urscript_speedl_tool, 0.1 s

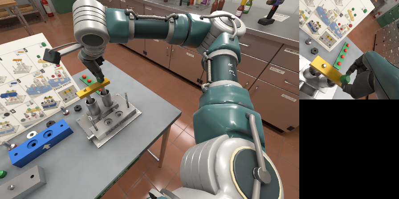R -183 314 386, 13 99 7, -72 4 70, 9, tips 15 29 124, 15 62 125, 7 45 64, -10 42 58, -22 41 52. Base. Head -47 49. Camera 1346, 0 75 66, 100 0 0

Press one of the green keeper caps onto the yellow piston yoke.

speedl(in_tool([0.002, 0.003, 0.021, 0.00, 0.00, 0.00]), a=5)
rq_move(255)
set_thumb([0.000, 0.000, 0.000])
set_index([0.000, 0.000, 0.000])
set_middle([0.000, 0.000, 0.000])
set_ring([0.000, 0.000, 0.000])
set_little([0.000, 0.000, 0.000])
set_base([0.000, 0.000, 0.00])
set_head([0.00, 0.00])
